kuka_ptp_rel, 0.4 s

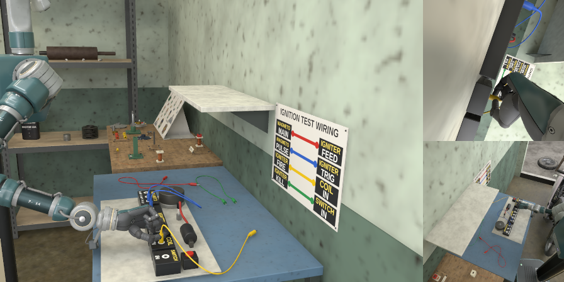R joints -51 21 38 102 29 10 -59, 244 -588 58, 39 -86 -31, 92 38 11, 0, tips 12 38 105, 18 57 108, 6 45 63, -10 43 56, -22 42 51. Torso joints 755. Base. Camera -232 -1448 584, 57 78 -25, 81 -59 2

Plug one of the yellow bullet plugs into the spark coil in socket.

PTP_REL {A1 -0.54, A2 -0.36, A3 0.52, A4 1.09, A5 0.01, A6 -0.47, A7 0.03}
GRIP(2.8)
SET_thumb({thumb_x -3.9, thumb_y -14.4, thumb_z 6.4})
SET_index({index_x -2.7, index_y 14.4, index_z 7.2})
SET_base({forward 0.0, left 0.2, turn_left 0.05})
